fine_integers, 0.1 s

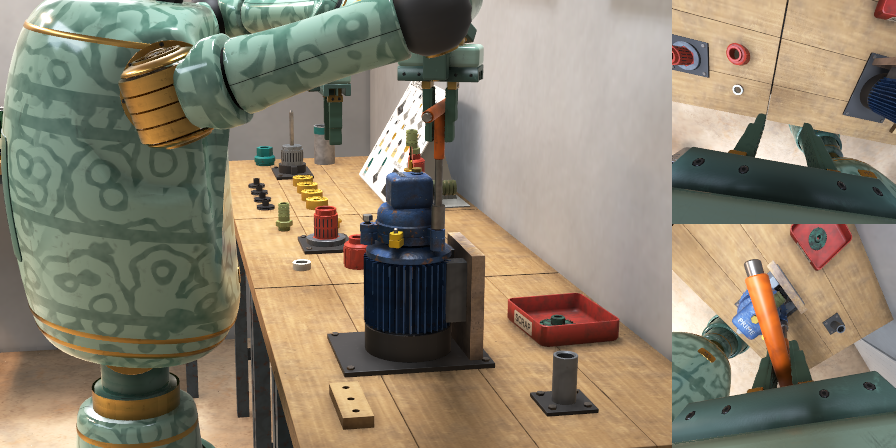R 435 -57 340, 0 0 -100, 91 -42 0, 16. L 344 327 279, 0 -1 -100, -1 -100 1, 49. Base. Camera 56 -1556 582, 15 96 -23, 99 -15 -1
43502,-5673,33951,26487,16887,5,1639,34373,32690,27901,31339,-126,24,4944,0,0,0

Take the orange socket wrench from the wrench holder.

43557,-5758,33905,29273,11396,-4,26,34363,32692,27904,31338,-126,26,4944,-5,5,0
